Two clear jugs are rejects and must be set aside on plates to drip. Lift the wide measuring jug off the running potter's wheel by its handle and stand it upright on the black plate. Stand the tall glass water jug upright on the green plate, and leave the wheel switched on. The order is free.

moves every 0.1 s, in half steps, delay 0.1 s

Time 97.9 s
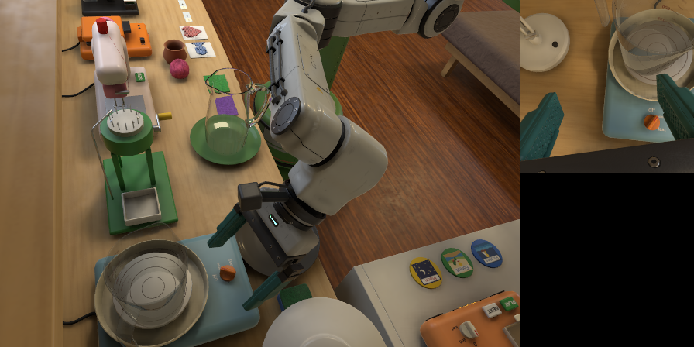C550 R505626301449580468447500585094e530577403

R496560542500498500460
R492532568500496500460
R474504588500486500500
R455488596500474500460
R426476588500460500460
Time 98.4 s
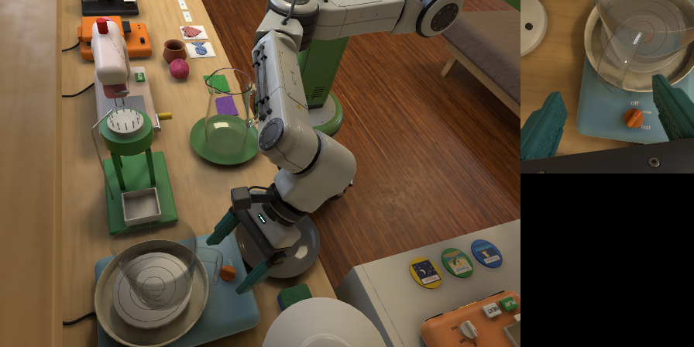C550 R499636319452580463439500579073e520582423

R405474570500448498460
R402476543500444498460e485516583
R412480520498444500460e494524542
R423486505498446500460
R432494496500446500463
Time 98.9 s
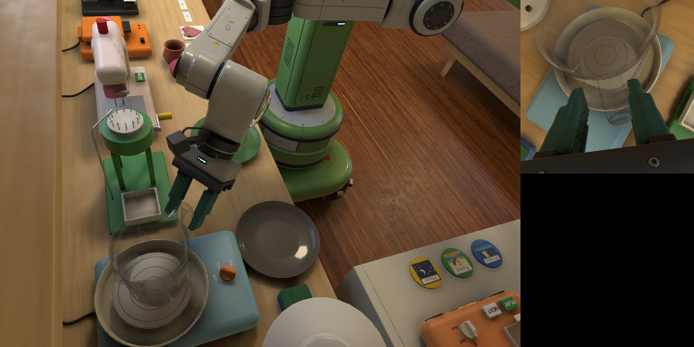C550 R479631329473580447411500546032e516587440

R445496485500444502500
R461500485500450502500
R475500490500462502500
R484500495500474502500
R490498499500484502500
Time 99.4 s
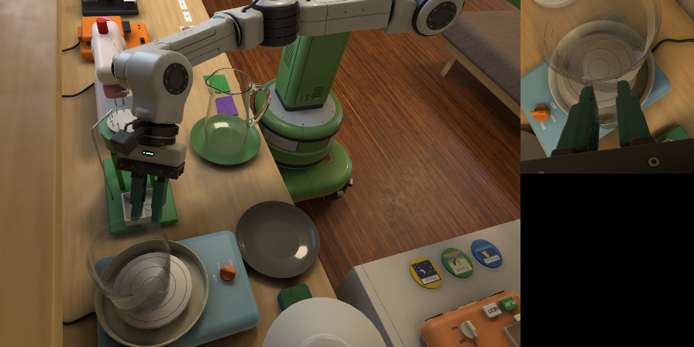C550 R468631326497580440400501506022e520591426

R496494502
R500488502
R504470502
R507454507
R517446512498502500500
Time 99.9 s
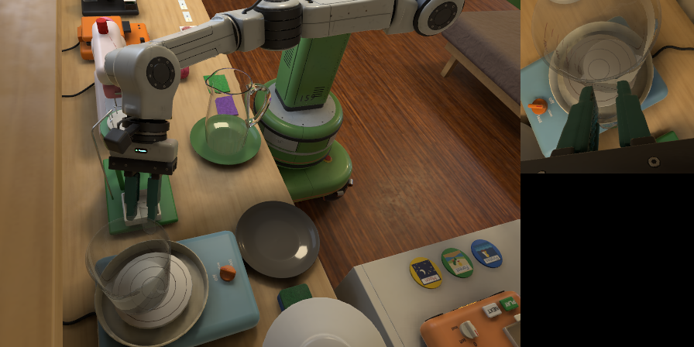C550 R467627327499580440400500502022e519588426

R525448516
R524460518498504500500
R521474514500504500500
R513488507
R506494503
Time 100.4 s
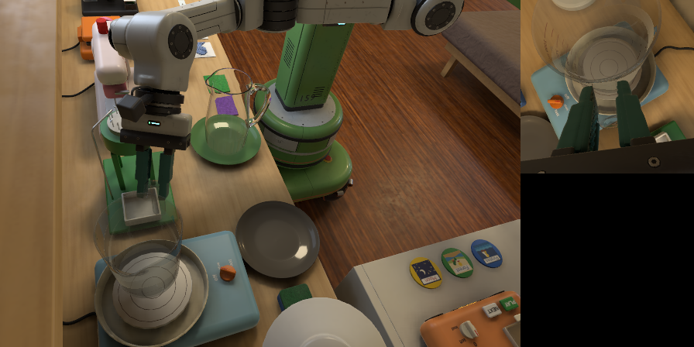C550 R473617330497580440400500505022e517585435

hold
R500498500498500500500
hold
hold
hold
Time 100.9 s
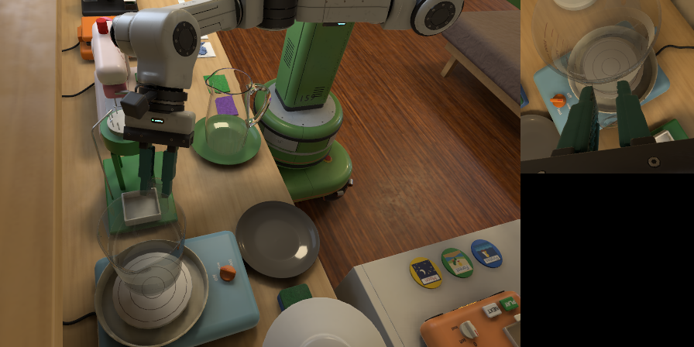C550 R473617331497580440400500505022e517585435

hold
hold
hold
hold
hold
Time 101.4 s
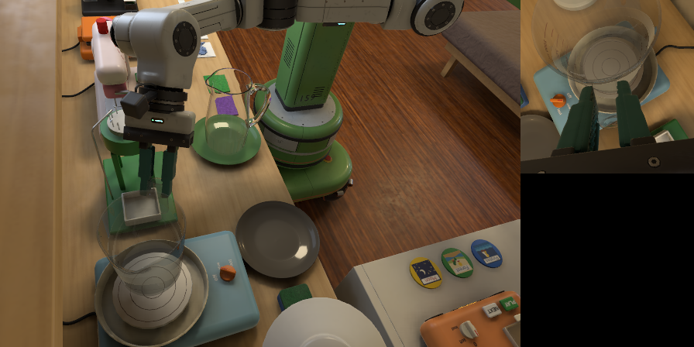C550 R473617331497580440400500505022e517585435

hold
hold
hold
hold
hold
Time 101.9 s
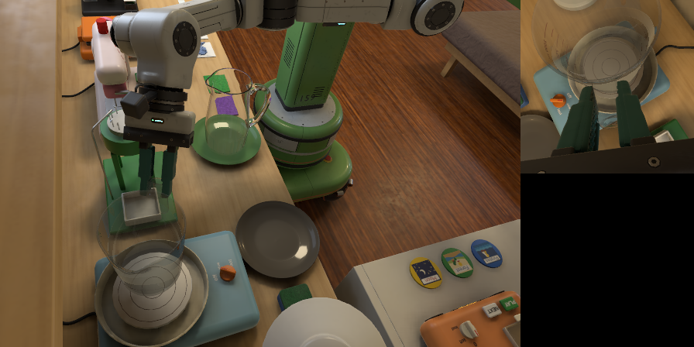C550 R473617331497580440400500505022e517585435

hold
hold
hold
hold
hold
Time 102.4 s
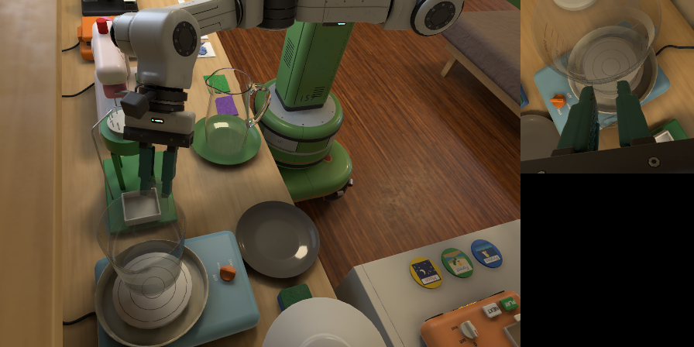C550 R473617331497580440400500505022e517585435

hold
hold
hold
hold
hold
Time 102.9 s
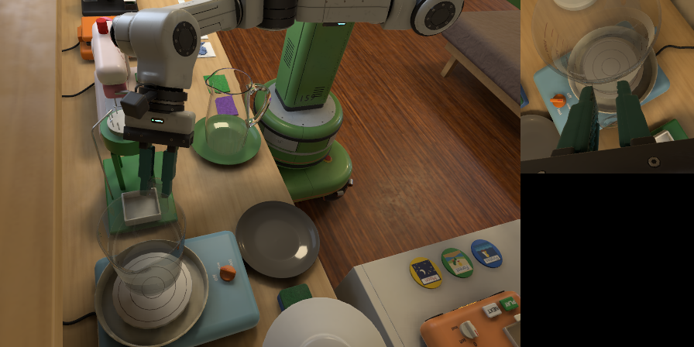C550 R473617331497580440400500505022e517585435

hold
hold
hold
hold
hold
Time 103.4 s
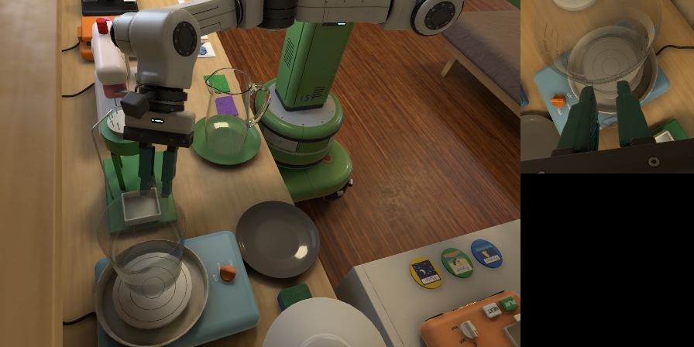C550 R473617331497580440400500505022e517585435

hold
hold
hold
hold
hold
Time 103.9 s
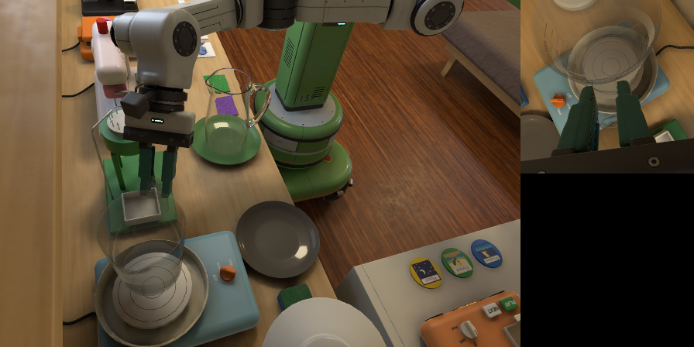C550 R473617331497580440400500505022e517585435

hold
hold
hold
hold
hold
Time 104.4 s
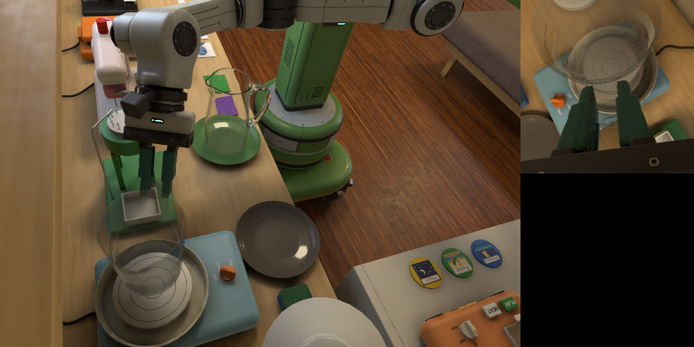C550 R473617331497580440400500505022e517585435

hold
hold
hold
hold
hold
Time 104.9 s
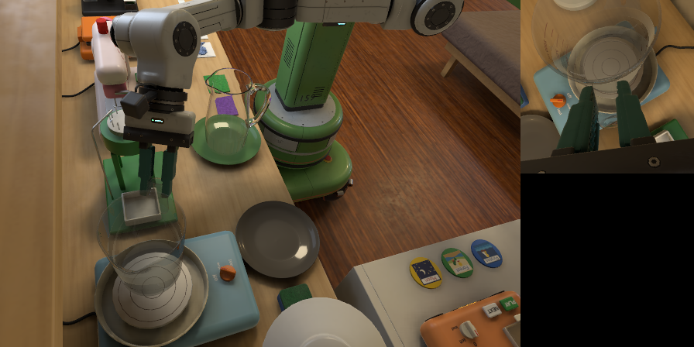C550 R473617331497580440400500505022e517585435

hold
hold
hold
hold
hold
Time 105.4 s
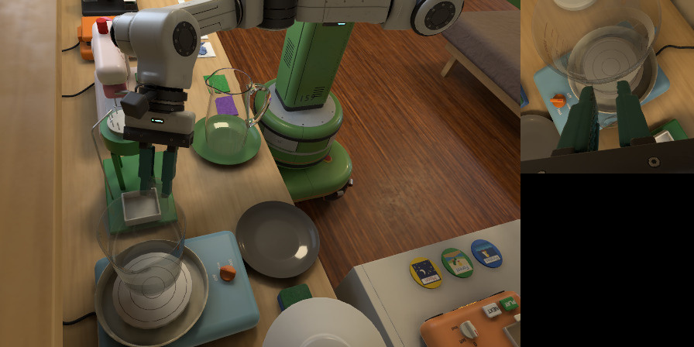C550 R473617331497580440400500505022e517585435

hold
hold
hold
hold
hold
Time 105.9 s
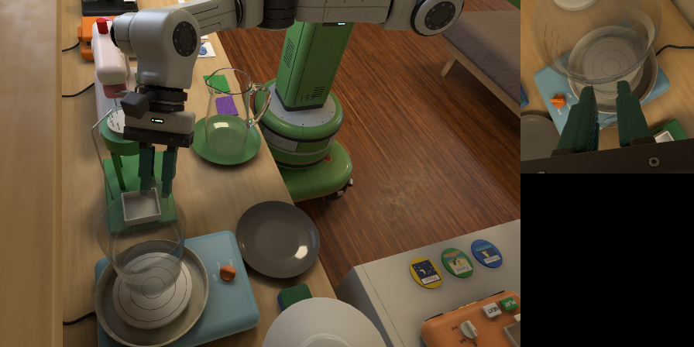C550 R473617331497580440400500505022e517585435

hold
hold
hold
hold
hold
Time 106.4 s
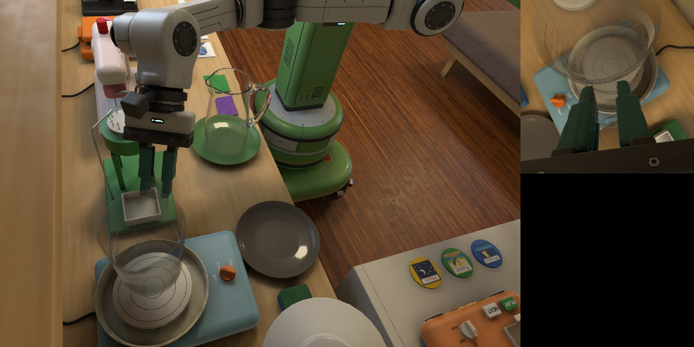C550 R473617331497580440400500505022e517585435

hold
hold
hold
hold
hold
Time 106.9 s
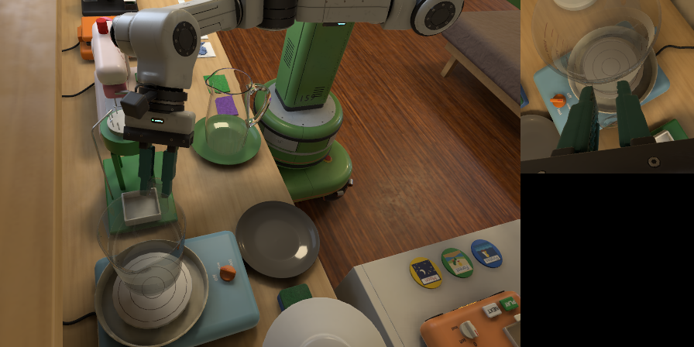C550 R473617331497580440400500505022e517585435

hold
hold
hold
hold
hold
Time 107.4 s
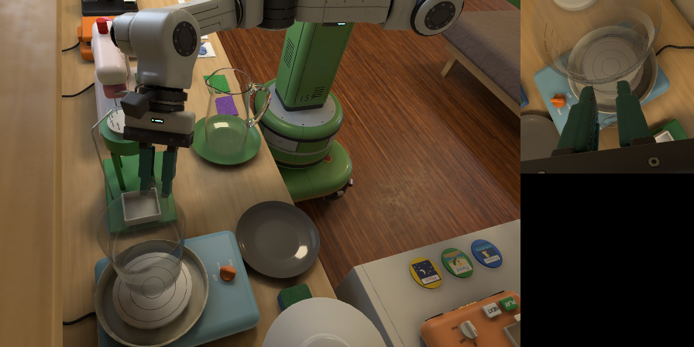C550 R473617331497580440400500505022e517585435

hold
hold
hold
hold
hold
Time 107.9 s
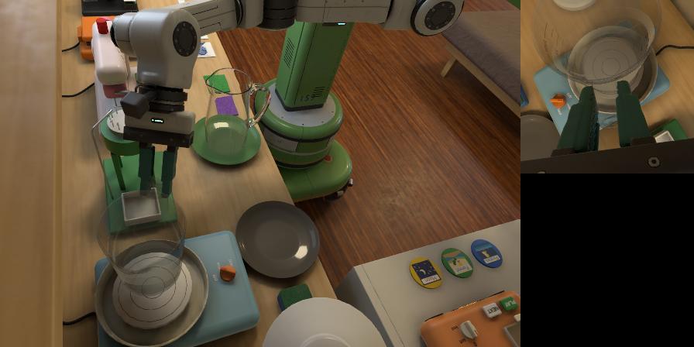C550 R473617331497580440400500505022e517585435

hold
hold
hold
hold
hold
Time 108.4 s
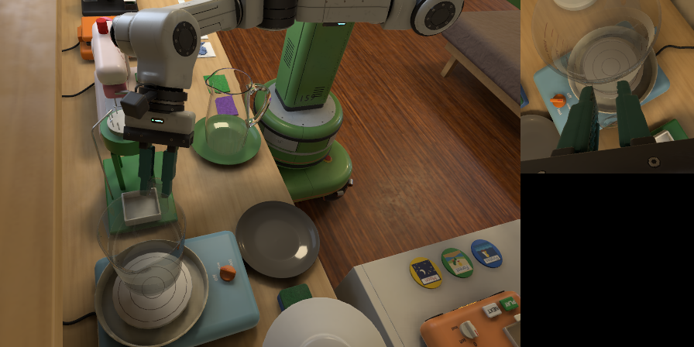C550 R473617331497580440400500505022e517585435

hold
hold
hold
hold
hold
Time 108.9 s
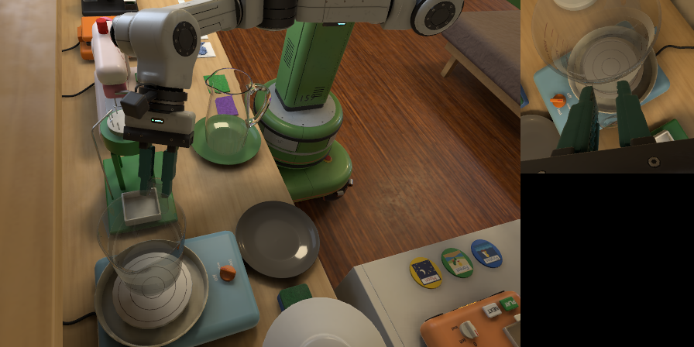C550 R473617331497580440400500505022e517585435

hold
hold
hold
hold
hold
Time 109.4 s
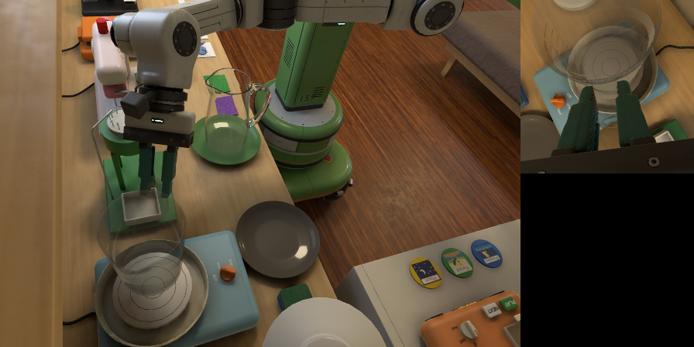C550 R473617331497580440400500505022e517585435

hold
hold
hold
hold
hold
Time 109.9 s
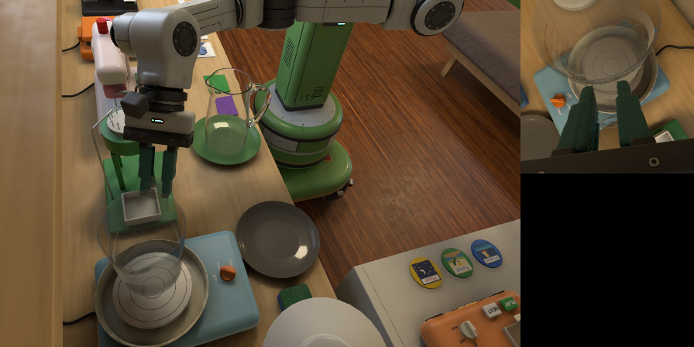C550 R473617331497580440400500505022e517585435

hold
hold
hold
hold
hold
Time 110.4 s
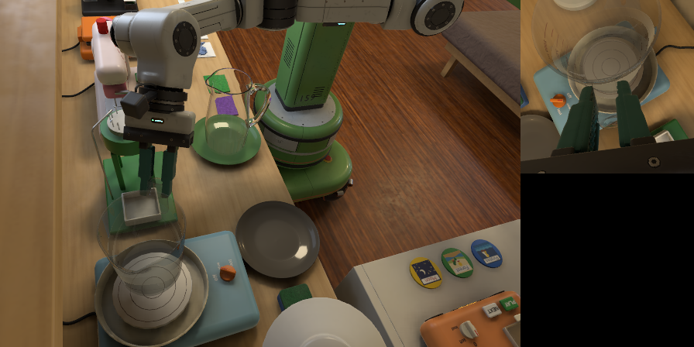C550 R473617331497580440400500505022e517585435

hold
hold
R523500514498502500500
R548504526
R569506540498504500500
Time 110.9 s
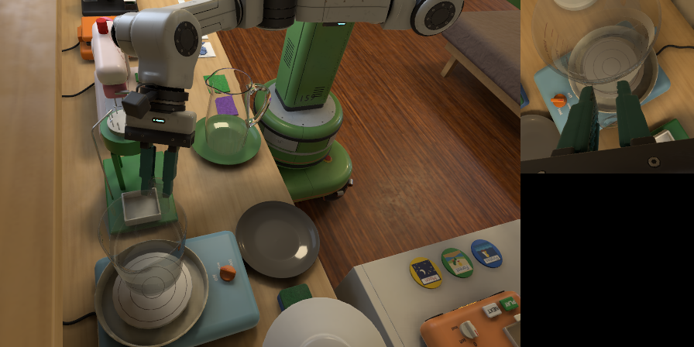C550 R476617332496580440400500506022e516586441

R580508543
R590510550500504498500
R596510553500504498500
R600508555498504498500
R600510555498504498500
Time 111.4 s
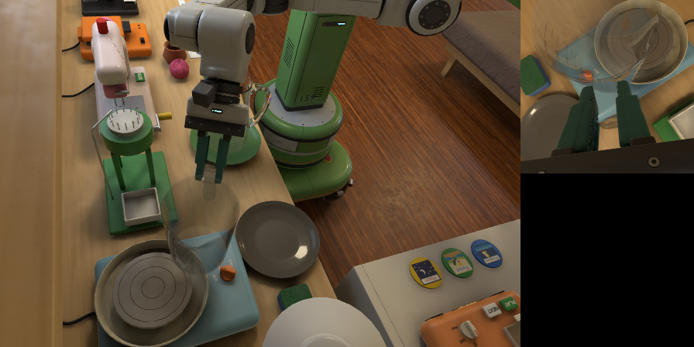C550 R498620344494579439400500509022e516587462

R598510555500504498500
R598510553500504498500
R598512555
R596514553498504500500
R586530548
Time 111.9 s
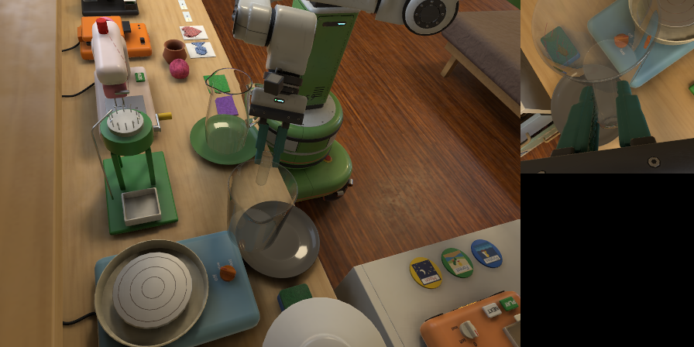C550 R525623360492579439401500514022e518587477

R575548541500504498500
R548566526500502498500
R523576512
R506574503
R502564502
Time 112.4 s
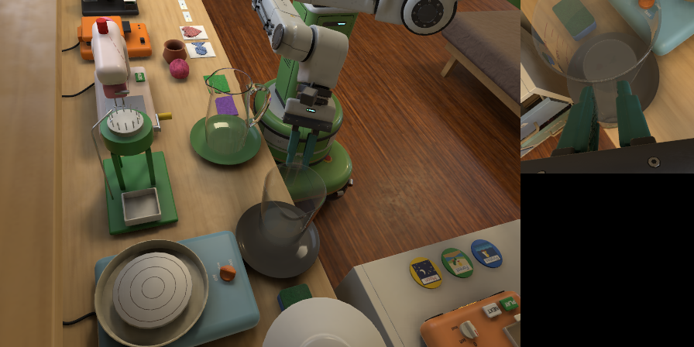C550 R536640366491579439401501515022e521596482

R500552502
R500542500
R500530500
R500520502
R500508500
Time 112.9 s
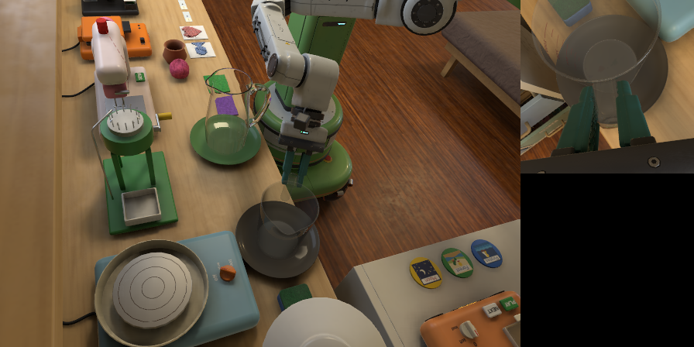C550 R536650366491579439401501515022e522603482

R500502500
hold
hold
hold
hold
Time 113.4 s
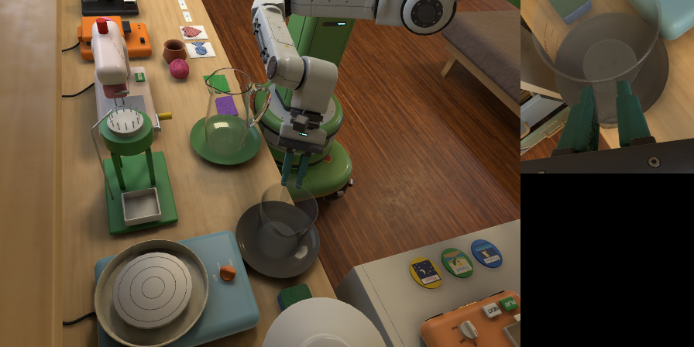C550 R536651366491579439401501515022e522603483

hold
hold
hold
hold
R500498500
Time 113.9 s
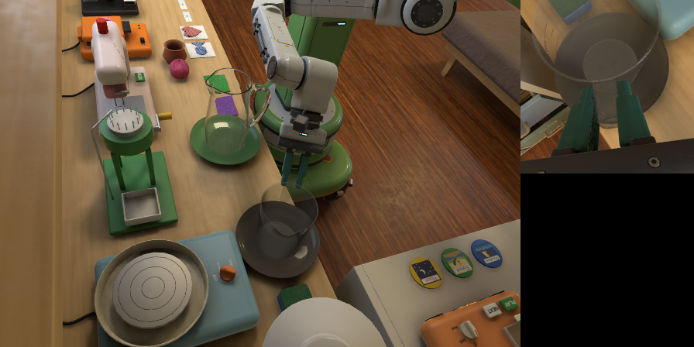C550 R536651366491579439401501515022e522603483

hold
hold
hold
hold
R500500500500500500535
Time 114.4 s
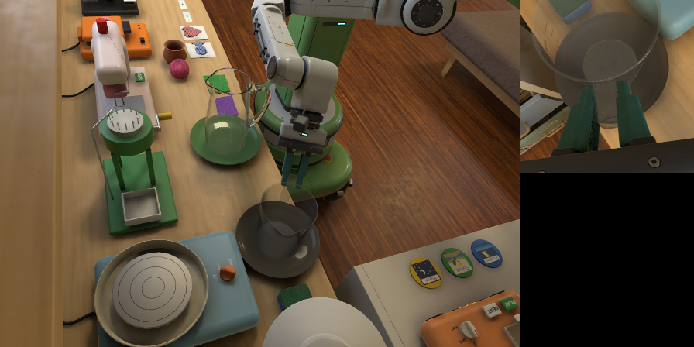C550 R536651366491579439401501515022e522603482

hold
hold
hold
hold
hold
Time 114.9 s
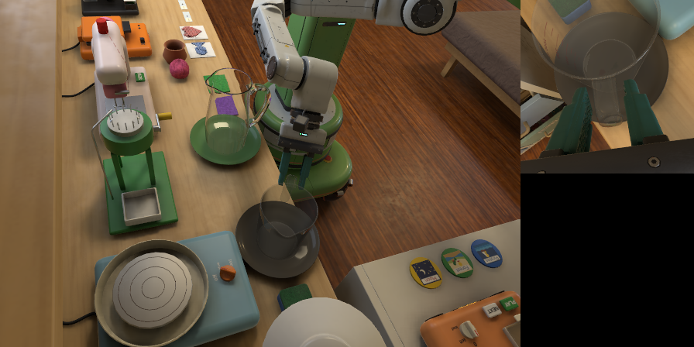C550 R536651366491579439401501515048e522603482

hold
hold
R500490502
R501472506
R501454510
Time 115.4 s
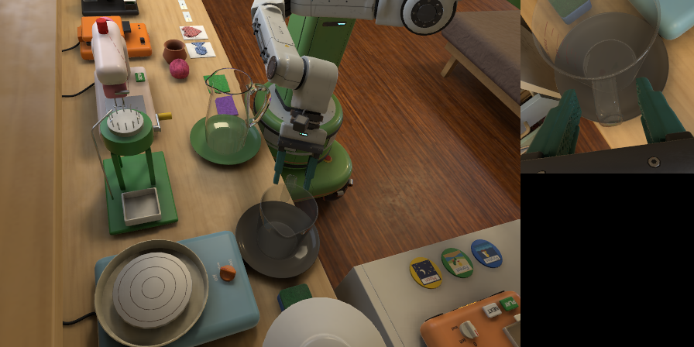C550 R536648367491579439401501515057e522601483

R503440512
R503434514
R503438514
R501446512
R501454508
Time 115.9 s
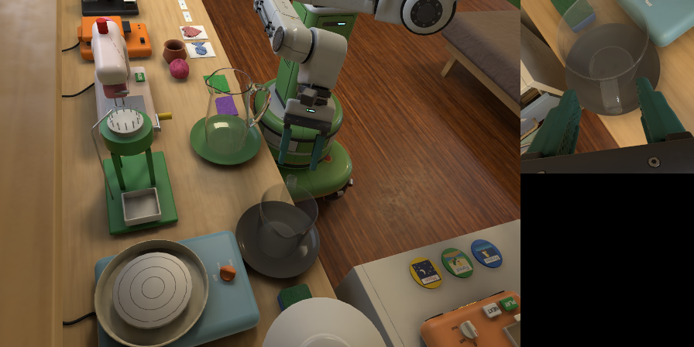C550 R537634370491579439401501515057e521591486

R501466506
R502484504
hold
R500500500
hold
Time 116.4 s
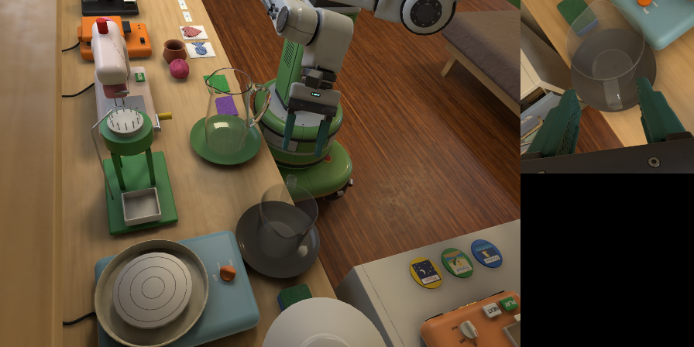C550 R537629371491579439401501515057e521589486

hold
hold
hold
hold
hold
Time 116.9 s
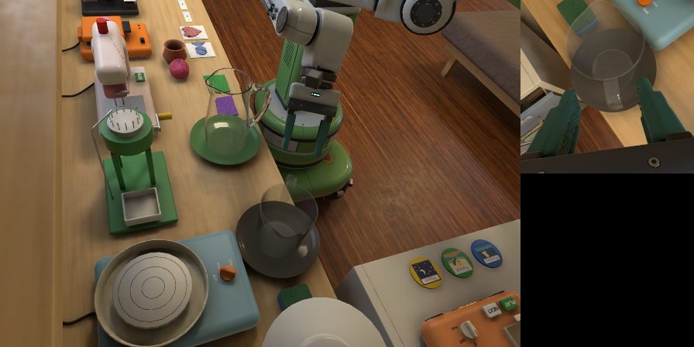C550 R537629371491579439401501515057e521589486

hold
hold
hold
hold
hold
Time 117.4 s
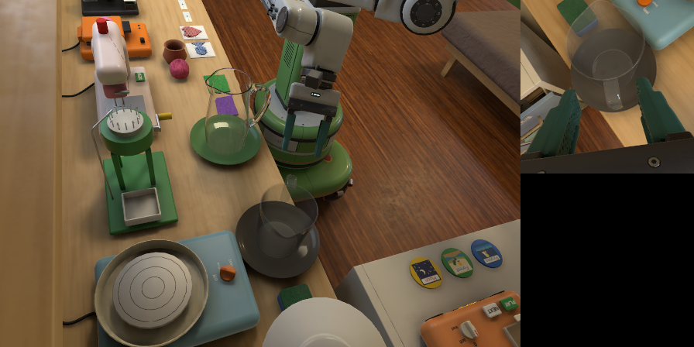C550 R537629371491579439401501515057e521589486

hold
hold
hold
hold
hold
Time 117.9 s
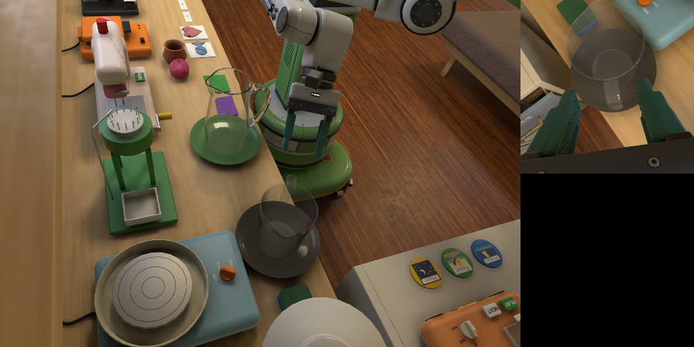C550 R537629371491579439401501515057e521589486

hold
hold
hold
hold
hold
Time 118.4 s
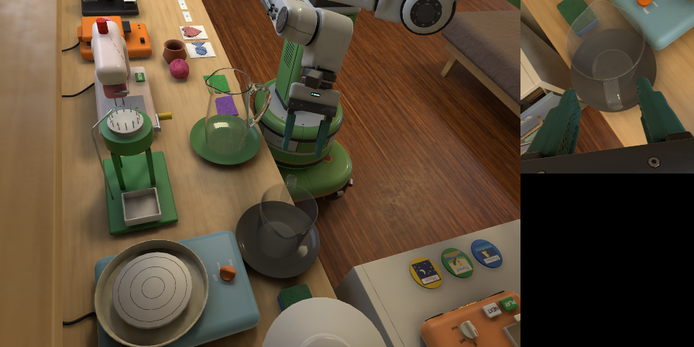C550 R537629371491579439401501515057e521589486

hold
hold
hold
hold
hold
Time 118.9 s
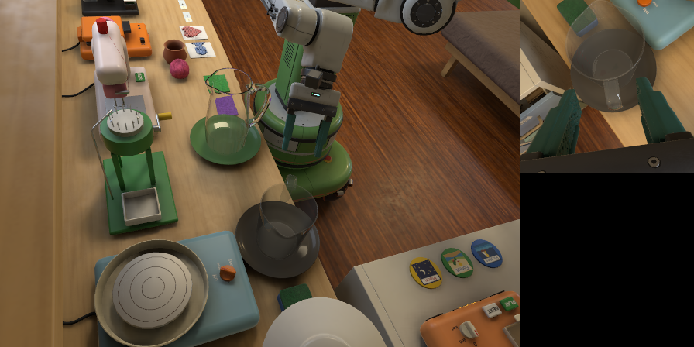C550 R537629371491579439401501515057e521589486

hold
hold
hold
hold
hold
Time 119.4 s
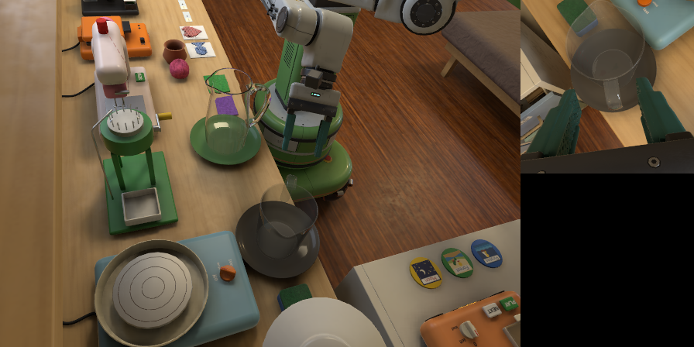C550 R537629371491579439401501515057e521589486

done
